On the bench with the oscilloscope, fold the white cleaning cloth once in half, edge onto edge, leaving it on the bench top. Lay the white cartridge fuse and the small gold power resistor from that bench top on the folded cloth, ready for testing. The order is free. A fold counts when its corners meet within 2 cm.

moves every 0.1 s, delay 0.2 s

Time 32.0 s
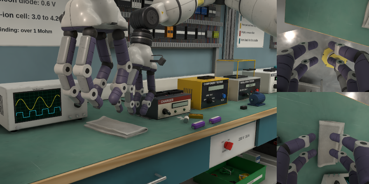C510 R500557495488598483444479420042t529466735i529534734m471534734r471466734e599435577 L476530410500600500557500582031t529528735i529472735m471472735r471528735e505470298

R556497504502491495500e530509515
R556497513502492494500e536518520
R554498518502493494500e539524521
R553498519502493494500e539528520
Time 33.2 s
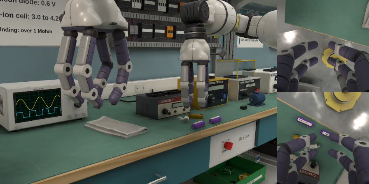C510 R559552510504600491469493405035t529470734i529530734m471529734r471470734e642484597 L476530410500600500557500582031t529528735i529472735m471472735r471528735e505470298

R515502527503497495500t500499500e511525498
R514501532505495495500e514509499
R512503538506494495500e512514498
R509509536505495495500r500499500e512513498
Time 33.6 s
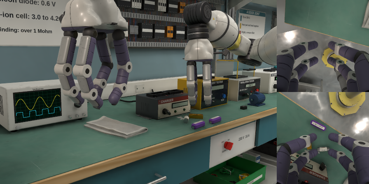C510 R566552521507599493474495404036t529469734i529531735m471531735r471470735e647510596 L476530410500600500557500582031t529528735i529472735m471472735r471528735e505470298

R505516522e512501500
R503515510e509490502
R501509503
hold
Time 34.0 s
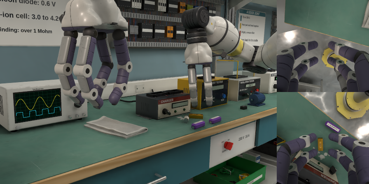C510 R569558532512599495478498403037t529468734i529531735m471531735r471469735e652516594 L476530410500600500557500582031t529528735i529472735m471472735r471528735e505470298

R500500500
hold
R501505502500500501500
R502514503500499502500e513510497
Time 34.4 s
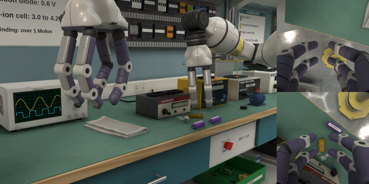C510 R569558532512599497478500402037t529468734i529531735m471531735r471469735e652514595 L476530410500600500557500582031t529528735i529472735m471472735r471528735e505470298

R503521504500498502500e517507497
R503521503e516497499
R501518501e512495500
R500516500e509491501
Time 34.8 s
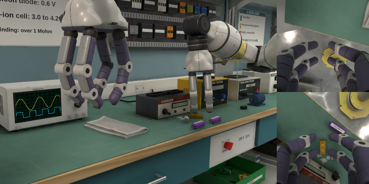C510 R569565533510599497480499402037t529468734i529531735m471531735r471469735e657516594 L476530410500600500557500582031t529528735i529472735m471472735r471528735e505470298

R500513500e506495500
R500506500e505498500
hold
hold
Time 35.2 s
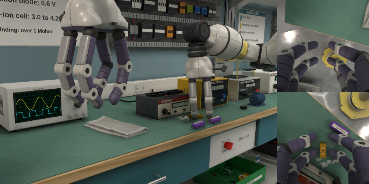C510 R569570533510599498480500402037t529468734i529531735m471531735r471469734e660513594 L476530410500600500557500582031t529528735i529472735m471472735r471528735e505470298

hold
Rt500512500i500488500m500488500r500511500
hold
Rt500512500i500487500m500487500r500512500
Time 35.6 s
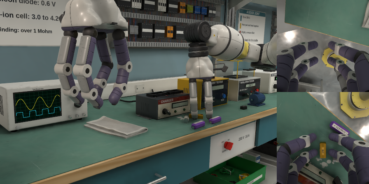C510 R569570533509600498480500402033t529471734i529529735m471530735r471470735e660513594 L476530410500600500557500582031t529528735i529472735m471472735r471528735e505470298

Rt500505500m500494500r500505500
Rt500500499i500499499m500498499r500501499
Rt500503498i500494496m500491496r500508496
Rt500509496i500485493m500482493r500518493
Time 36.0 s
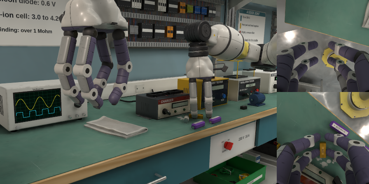C510 R569570533509600498480500402009t529482734i529517735m471522736r471477735e660513594 L476530410500600500557500582031t529528735i529472735m471472735r471528735e505470298

Rt500516493i500476489m500473488r500527488
Rt500515493i500478490m500470487r500529487
Rt500510495i500485493m500474489r500526489
Rt500504498i500494497m500482493r500517493
